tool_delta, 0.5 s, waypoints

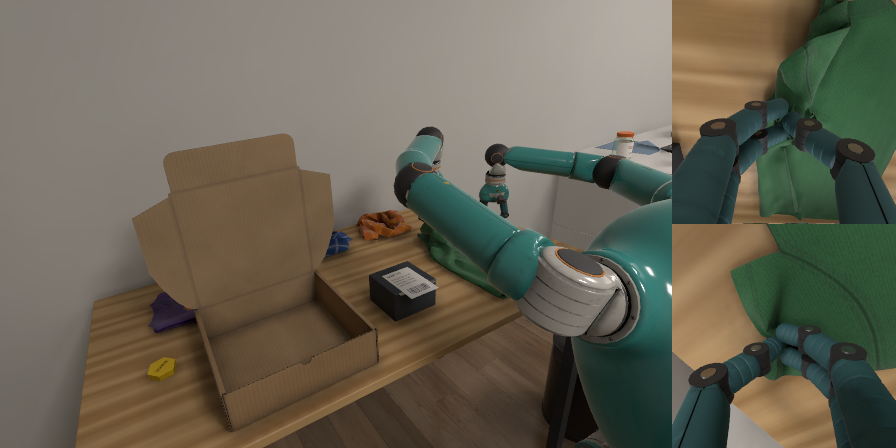R 467 544 1161, -1 100 0, -100 -1 5, 0, tips 0 -8 145, 12 2 146, -12 4 146. L 238 450 1037, 3 100 4, 87 -4 49, 0, tips 0 7 146, 12 -5 148, -12 -3 147. Base. Camera 1362, -3 39 92, 100 9 0

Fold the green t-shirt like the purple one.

R500500501501500499500t500527483i500479488m500479488 L511437517493496478500t500470481i500525485m500522488 B500500500
